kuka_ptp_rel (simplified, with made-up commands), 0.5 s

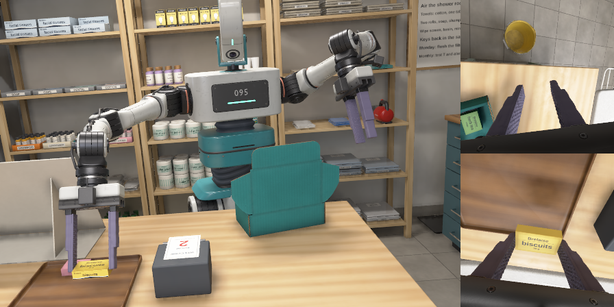R joints 81 47 -76 46 74 -66 14, 686 -507 88, 43 -11 -90, 24 97 0, 73. L joints 122 33 -111 84 99 -75 -41, 608 189 264, 41 0 -91, 91 0 41, 46. Torso joints 402. Base. Camera 1543 -413 497, -94 24 -23, 26 96 -7

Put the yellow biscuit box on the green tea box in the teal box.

R: PTP_REL {A1 2.78, A2 9.82, A3 -1.16, A4 28.67, A5 -0.57, A6 -9.70, A7 15.43}
R: GRIP(63.1)
L: PTP_REL {A1 -0.12, A2 -0.15, A3 -0.01, A4 -0.23, A5 0.01, A6 0.02, A7 -0.09}
